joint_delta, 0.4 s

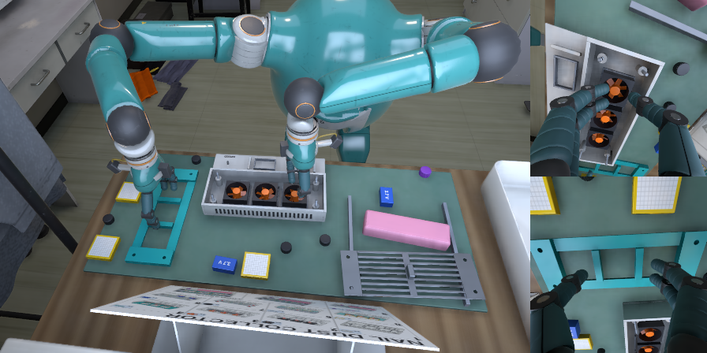R joints 108 97 -73 103 -78 88 32, 498 -386 848, -1 1 -100, -100 0 1, 88, tips 0 -53 145, 12 52 146, -12 53 146. L joints 148 32 -97 93 -62 74 100, 438 -83 876, 0 0 -100, 96 27 0, 26, tips 0 22 145, 12 -21 147, -12 -21 147. Torso joints 323. Base. Camera 966 -76 1519, -64 -10 -76, -11 99 -3

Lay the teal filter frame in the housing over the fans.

R473498492512482464505490t500503500i500491500m500492500 L453595534501466557165501t500500501i500500500m500500500 B500500500
